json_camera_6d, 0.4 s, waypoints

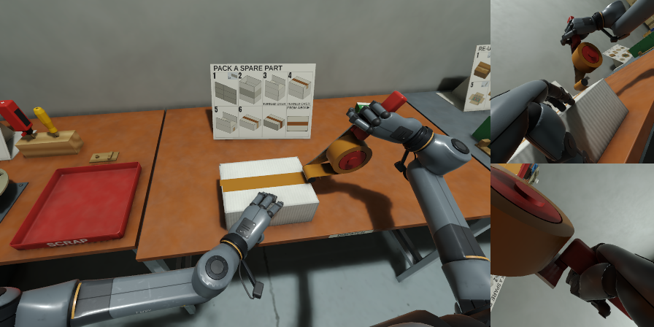R 300 -146 587, -39 -74 55, -85 6 -53, 0, tips 30 72 98, 26 72 116, 6 32 74, -12 25 74. L 64 153 608, 37 13 92, -41 91 3, 89, tips 17 6 124, 28 -99 125, 6 -99 125, -17 -100 121. Base. Head -14 46. Camera 1444, 0 -70 -72
{"right": {"position": [0.300, -0.146, 0.587], "rotation": [-0.361, 0.668, 0.651, -0.848, 0.055, -0.527], "gripper": 0.000, "thumb": [0.030, 0.072, 0.098], "index": [0.026, 0.072, 0.116], "middle": [0.006, 0.032, 0.074], "ring": [-0.012, 0.025, 0.074]}, "left": {"position": [0.064, 0.153, 0.608], "rotation": [0.836, 0.385, -0.391, -0.406, 0.913, 0.033], "gripper": 0.089, "thumb": [0.017, 0.006, 0.124], "index": [0.028, -0.099, 0.125], "middle": [0.006, -0.099, 0.125], "ring": [-0.017, -0.100, 0.121]}, "base": [0.000, 0.000, 0.000], "head": [-0.250, 0.799]}

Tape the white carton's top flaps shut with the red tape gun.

{"right": {"position": [0.240, -0.157, 0.567], "rotation": [-0.103, 0.693, 0.713, -0.911, 0.222, -0.348], "gripper": 0.000, "thumb": [0.033, 0.091, 0.075], "index": [0.025, 0.062, 0.113], "middle": [0.006, 0.033, 0.072], "ring": [-0.012, 0.023, 0.071]}, "left": {"position": [0.062, 0.163, 0.619], "rotation": [0.836, 0.382, -0.394, -0.422, 0.907, -0.016], "gripper": 0.074, "thumb": [0.017, 0.006, 0.124], "index": [0.027, -0.089, 0.126], "middle": [0.006, -0.083, 0.125], "ring": [-0.017, -0.099, 0.121]}, "base": [0.000, 0.000, -0.001], "head": [-0.250, 0.799]}
